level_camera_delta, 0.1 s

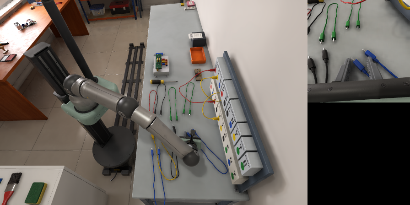R 114 893 451, 10 57 81, 99 0 -13, 36. Base. Camera 1710, -8 79 61, 99 10 0

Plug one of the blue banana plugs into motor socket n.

R500500499500500500500 B500500500
